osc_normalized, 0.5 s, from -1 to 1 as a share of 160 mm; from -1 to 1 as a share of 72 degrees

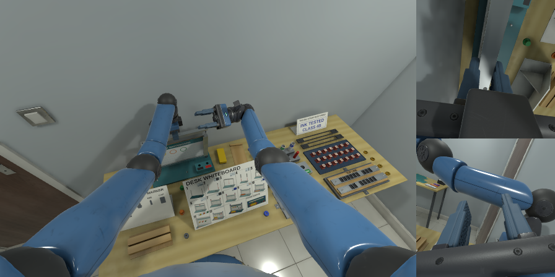R 600 32 493, -39 90 19, 82 25 52, 45. L 686 169 289, 0 0 -100, -95 -30 0, 20. Base. Head 0 52. Camera 106 1 998, 62 0 -78, 0 -100 0

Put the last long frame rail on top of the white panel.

[0.000, 0.000, 0.000, 0.000, 0.000, 0.000, 0.05, -0.002, 0.008, -0.074, 0.000, 0.000, 0.000, 0.79, 0.000, 0.000, 0.000, 0.000, 0.000]
